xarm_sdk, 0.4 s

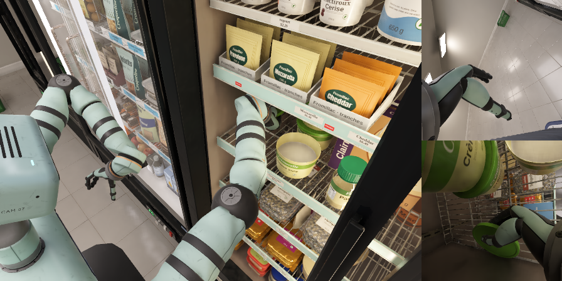R 779 -17 1114, 89 42 -18, 1 -42 -91, 14, tips 13 26 104, 18 52 105, 3 52 105. L 242 261 947, -42 0 -91, 32 -93 -15, 80, tips 13 7 104, 17 -86 105, 3 -85 105. Camera 162 -391 1660, 48 55 -69, 72 -69 -5
right.set_servo_cartesian([778.7, -16.9, 1114.0, -101.4, -22.3, -60.5])
right.set_gripper_position(145)
right.move_thumb(12.8, 25.6, 104.5)
right.move_index(17.8, 52.0, 105.3)
right.move_middle(3.3, 51.9, 105.4)
left.set_servo_cartesian([241.6, 261.3, 947.1, -170.8, 23.4, 22.8])
left.set_gripper_position(840)
left.move_thumb(12.8, 7.0, 104.3)
left.move_index(17.3, -85.6, 105.4)
left.move_middle(3.3, -85.0, 105.3)

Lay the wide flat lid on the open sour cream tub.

right.set_servo_cartesian([779.8, -18.0, 1112.8, -102.1, -21.9, -60.2])
right.set_gripper_position(0)
right.move_thumb(12.6, 33.0, 104.5)
right.move_index(17.9, 44.0, 105.4)
right.move_middle(3.3, 43.3, 105.5)
left.set_servo_cartesian([241.6, 261.0, 947.2, -170.8, 23.4, 22.8])
left.set_gripper_position(842)
left.move_thumb(12.6, 7.2, 104.3)
left.move_index(17.3, -85.7, 105.6)
left.move_middle(3.4, -85.2, 105.3)
